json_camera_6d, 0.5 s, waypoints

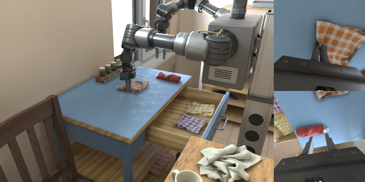R 156 -224 1562, 1 90 43, -87 -20 45, 38. L -51 -17 1465, 3 89 46, 49 -41 77, 6. Base. Camera 1385, -1 -90 -43
{"right": {"position": [0.156, -0.224, 1.562], "rotation": [-0.494, 0.383, -0.781, -0.870, -0.204, 0.450], "gripper": 0.038}, "left": {"position": [-0.051, -0.017, 1.465], "rotation": [-0.869, -0.207, 0.450, 0.495, -0.409, 0.767], "gripper": 0.006}, "base": [0.000, 0.000, 0.000]}

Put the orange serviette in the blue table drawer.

{"right": {"position": [0.156, -0.224, 1.562], "rotation": [-0.494, 0.383, -0.781, -0.870, -0.204, 0.450], "gripper": 0.038}, "left": {"position": [-0.048, -0.045, 1.457], "rotation": [-0.868, -0.202, 0.453, 0.494, -0.419, 0.761], "gripper": 0.000}, "base": [0.000, 0.000, 0.000]}
